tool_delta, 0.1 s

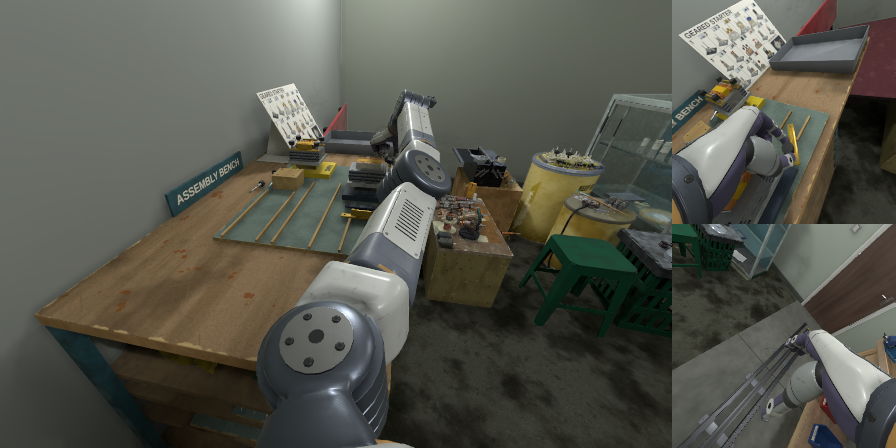R 570 281 -19, 0 100 0, 99 0 12, 96, tips 15 -12 123, 21 106 124, 4 106 125, -13 107 122, -28 104 102. L 176 294 881, 20 96 21, 61 4 -79, 6, tips 15 -32 124, 15 -61 126, 6 -45 63, -10 -43 56, -22 -42 50. Base. Head 83 31. Camera 390, 0 52 85, 100 0 0

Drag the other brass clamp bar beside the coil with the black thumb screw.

R500500500 L494492475499501501494t502487496i502513496m500500501r500500500l501500500 B500500500
